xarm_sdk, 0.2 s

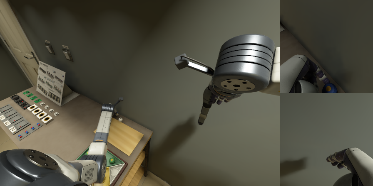R 469 5 467, 0 0 -100, 100 -9 0, 96, tips 15 -12 123, 21 106 124, 4 106 125, -13 107 122, -28 104 102. L 585 539 41, 35 -13 -93, -35 -94 0, 14, tips 15 -26 124, 15 -66 126, 6 -44 69, -10 -41 61, -21 -40 55. Base. Camera 124 44 751, 67 40 -62, 51 -86 0
right.set_servo_cartesian([469.2, 4.9, 467.1, -179.9, 0.0, 85.0])
right.set_gripper_position(850)
right.move_thumb(14.9, -12.0, 123.1)
right.move_index(21.1, 105.6, 124.2)
right.move_middle(3.9, 106.3, 125.3)
right.move_ring(-12.5, 106.7, 121.6)
right.move_little(-28.1, 104.4, 102.2)
left.set_servo_cartesian([585.1, 538.9, 40.9, -179.8, -22.0, -20.6])
left.set_gripper_position(125)
left.move_thumb(15.2, -25.9, 124.4)
left.move_index(15.2, -66.3, 125.6)
left.move_middle(6.4, -43.7, 68.6)
left.move_ring(-10.1, -40.6, 60.8)
left.move_little(-20.9, -40.0, 55.1)
base.move(0.0, 0.0, 0.0)

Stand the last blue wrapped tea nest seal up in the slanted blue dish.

right.set_servo_cartesian([468.9, 4.8, 467.3, -179.9, 0.0, 85.0])
left.set_servo_cartesian([557.5, 531.1, 57.9, -179.8, -22.0, -28.1])
left.set_gripper_position(4)
left.move_thumb(15.2, -31.0, 123.4)
left.move_index(15.2, -61.3, 124.6)
left.move_middle(6.4, -43.7, 66.5)
left.move_ring(-10.1, -40.6, 58.5)
left.move_little(-20.9, -40.0, 53.1)
base.move(-0.1, 0.0, 0.0)
